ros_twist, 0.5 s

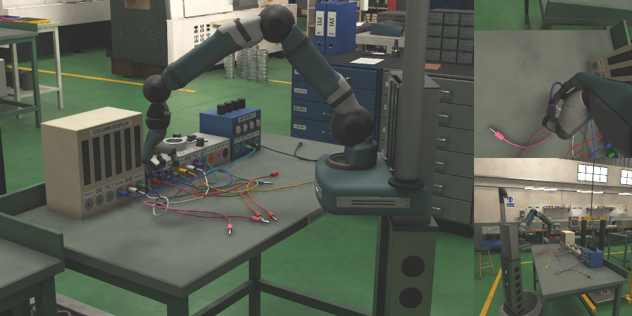R 547 33 153, -59 -3 -80, 80 5 -60, 1, tips 19 36 107, 18 59 108, 6 45 62. Base. Camera 295 1942 767, 4 -96 -28, -100 -4 0

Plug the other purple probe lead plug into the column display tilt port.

twist: {linear: {x: 0.056, y: -0.030, z: -0.009}, angular: {x: -0.16, y: -0.51, z: 1.15}}
gripper: {position: 0.001}
thumb: {thumb_x: 0.000, thumb_y: 0.000, thumb_z: 0.000}
index: {index_x: 0.000, index_y: 0.000, index_z: 0.000}
middle: {middle_x: 0.000, middle_y: 0.000, middle_z: 0.000}
cmd_vel: {linear: {x: 0.000, y: 0.000}, angular: {z: 0.000}}
